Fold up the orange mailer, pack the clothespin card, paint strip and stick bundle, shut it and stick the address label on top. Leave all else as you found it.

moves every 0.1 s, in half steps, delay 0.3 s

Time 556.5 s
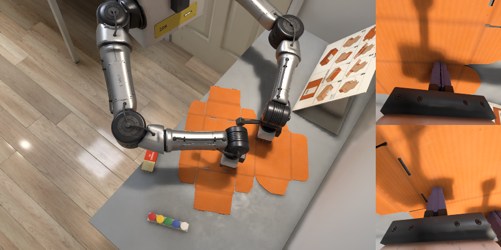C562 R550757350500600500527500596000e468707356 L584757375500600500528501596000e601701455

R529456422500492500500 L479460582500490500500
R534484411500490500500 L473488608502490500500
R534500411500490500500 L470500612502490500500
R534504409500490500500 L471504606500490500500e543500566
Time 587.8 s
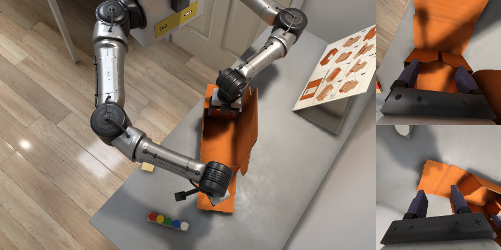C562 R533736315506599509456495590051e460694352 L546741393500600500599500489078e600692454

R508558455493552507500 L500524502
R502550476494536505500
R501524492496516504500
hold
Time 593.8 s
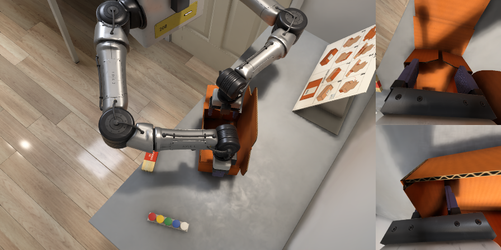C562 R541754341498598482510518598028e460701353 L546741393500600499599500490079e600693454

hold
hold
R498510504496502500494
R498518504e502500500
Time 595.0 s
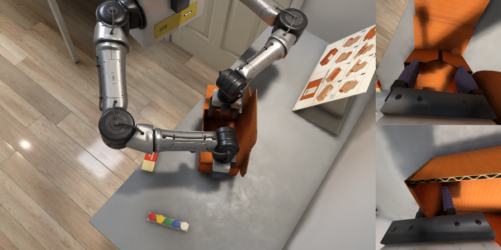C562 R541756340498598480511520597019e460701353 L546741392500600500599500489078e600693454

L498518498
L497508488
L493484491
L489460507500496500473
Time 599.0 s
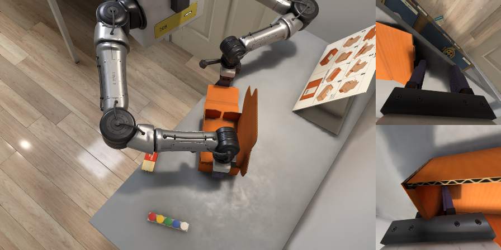C562 R541756340498598481511520597019e461702353 L553757440500600500512500599052e621704485

L496458478
L496462474
L495466469
L493470465
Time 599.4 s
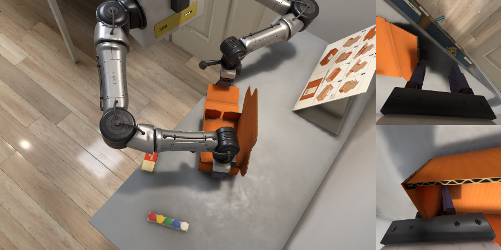C562 R541756340498598481511520597019e461702353 L552751436500600500512500599051e620703482

L493476459e483476466
L494482457498500500500
L494482457488500503500
L491480459476500504500
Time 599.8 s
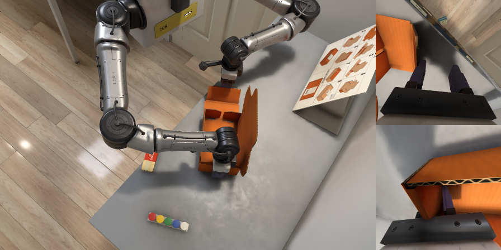C562 R541756340498598480511520597019e461702353 L551744428500600500512500599051e618698477

L491484459468500503500
L491490459466500503500
L493494459465500505500
L494498457463502505500
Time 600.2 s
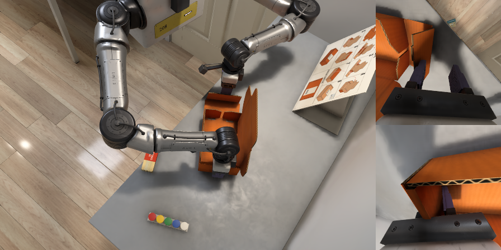C562 R541756340498598480511520597019e461702353 L550740418499599488512512599051e616695473

L492506455463500505500
L492510453463500505500
L492512455468500503500
L492516457478500502492e493522493
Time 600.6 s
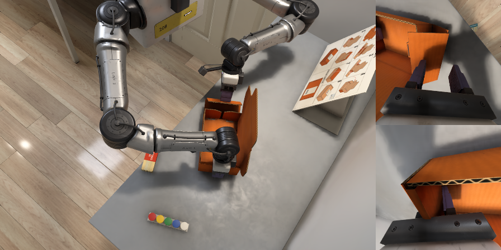C562 R541756340498598481511520597019e461702353 L549738408495592462511538592052e616698474

L491518459496500502500
L493520463514500499500
L494526473528500496500
L495534484537500495500
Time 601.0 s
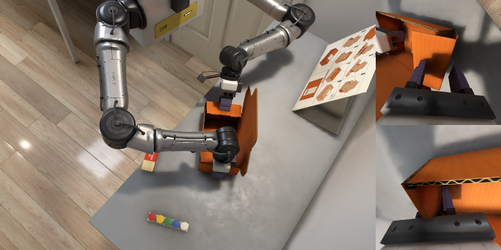C562 R541756340498598481511520597019e461702353 L548741397494583445510556582052e615704474

L497538494538502497500
L498536500538502497500
L498534504539500495500
L498530504539500495500
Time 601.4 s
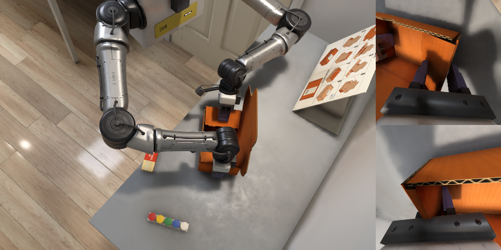C562 R541756340498598481511520597019e461702353 L547746391496593463511537592044e609703465

L497524508541500495500
L499518512541500495471
L499508516539500495500
L500504522537500495500e472490474
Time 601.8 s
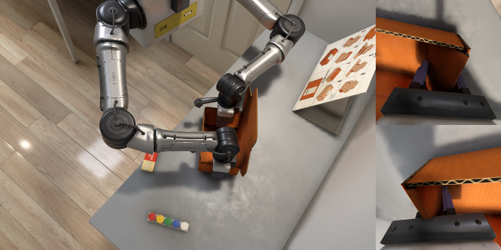C562 R541756340498598480511520597019e461702353 L547752391498600491512510599044e602702457

L498500522522500496500e487490487
L498502520510502499500e498496498
L499504516504502500500
L497504512
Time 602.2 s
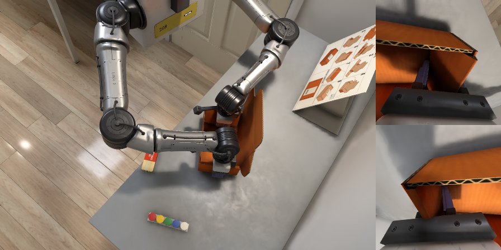C562 R541756340498598481511519598019e461702353 L547754393502599516511484598036e596701451

hold
hold
L497506510
L497512510
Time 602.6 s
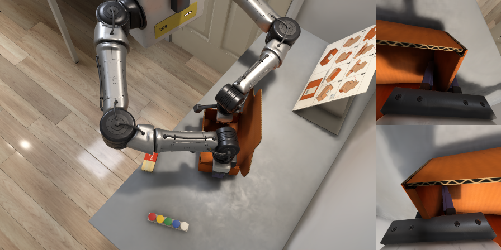C562 R541756340498598480511520597019e461702353 L547754395502599517511483598020e597701452

L497520508
L497528508
L497534508
L497536508
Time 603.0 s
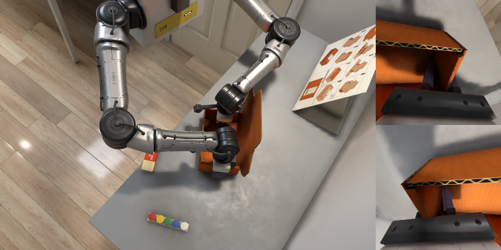C562 R541756340498598480511520597019e461702353 L547754395502599517511483598019e597701452

L497538508
L497536506
L497534506502502500506
hold
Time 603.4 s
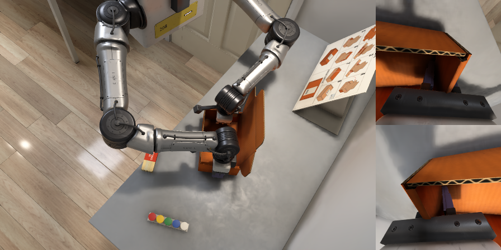C562 R541756340498598480511520597019e461702353 L547756395502598518511482598019e596702452

L497530508
hold
hold
hold
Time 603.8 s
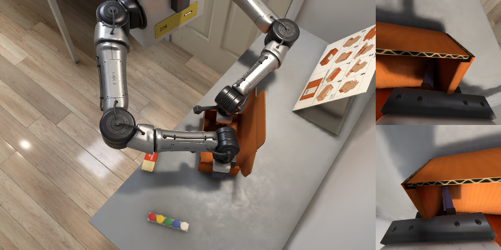C562 R541756340498598480511520597019e461702353 L547756395502598517511483598019e596703452

hold
hold
hold
hold
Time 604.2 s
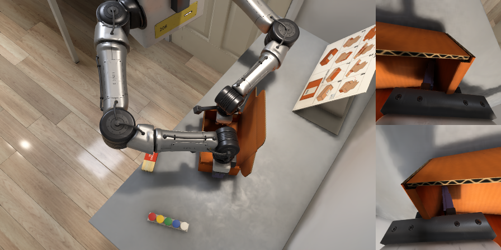C562 R541756340498598480511520597019e461702353 L547756395502598517511482598019e596703452

hold
hold
hold
hold
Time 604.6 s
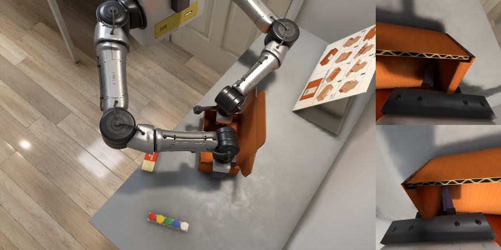C562 R541756340498598480511520597019e461702353 L547756395502598517512482598019e596703452

hold
R495512506 L495510506504500498500
R494498501498502500500 L495496506
R488494501498510500500 L506492503502508500500
R482494500498520500500 L518494498500520500500
R480498498498528500500 L531498493500528498500
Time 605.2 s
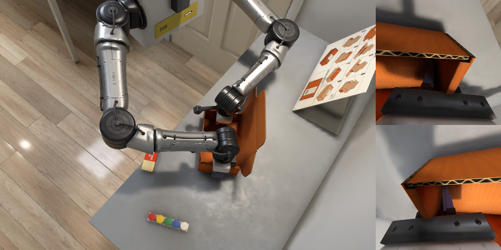C562 R541756340498598481511519597019e461702353 L547756395502598518511482598018e596703452

R478500502498532500500 L535500489502530498500
R473502506498534502500 L535500489502532498500
R473502508496532502500 L535500489502532498500
R477502508496530502500 L531500489502528498500
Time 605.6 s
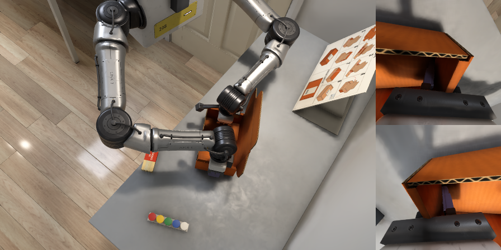C562 R537755341495598481523519595018e458702353 L550755395504598517523482596018e597701452

R483502507498524502500 L527500488502524498500
R490502503498514502500 L517502491502514498500
hold
hold
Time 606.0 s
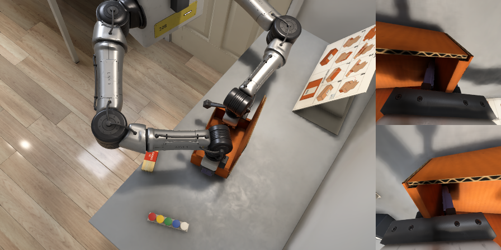C562 R532755342491598483545519587018e455703353 L557755392508598516544482588018e598700453

L500500502
hold
hold
R500500498496502502516 L500500500500500498516
hold
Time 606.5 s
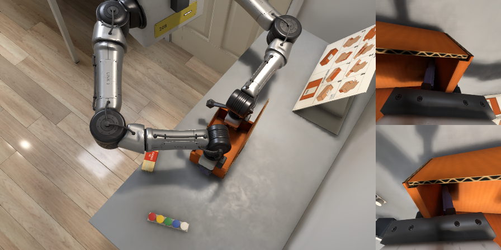C562 R531756343490598484550519585018e454703353 L559755391509598516550482585018e598700453

hold
hold
R500502500498500502500 L500502500502500500500
R500502500
hold
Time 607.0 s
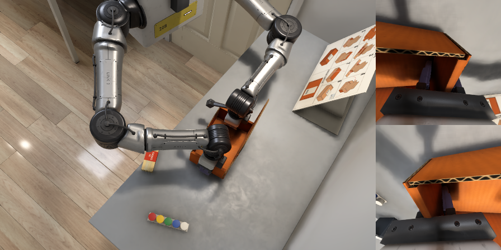C562 R531755343490598483550519584019e454703353 L559755391510598516549482585034e598700453

hold
R500496502 L500496498e498490496
R501490506e502488498 L498490496
R503476506 L497476494
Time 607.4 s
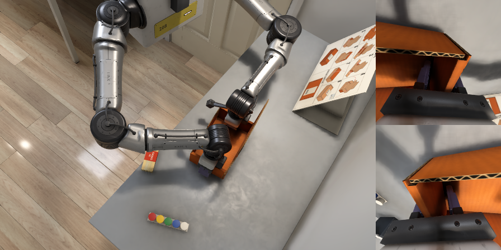C562 R531756343490598482550520584034e454703353 L559755391509598517549481585034e598700453

R502460502 L496462496
R500450500 L500452498
R500448500 L502450500
R500448500 L500450502
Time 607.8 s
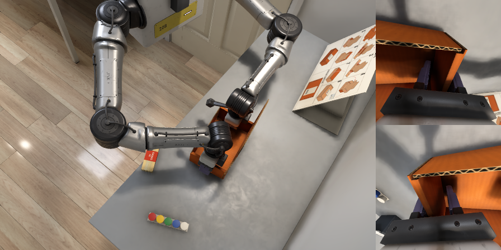C562 R531752344490598482550521584034e455701353 L559752390510598516549481585034e597697452

R498450502 L500450502
R492450503502494500500 L497452508500508500500
R485452507504480500500 L497456516500520502500
R477460512504462502500 L494462524499536506540
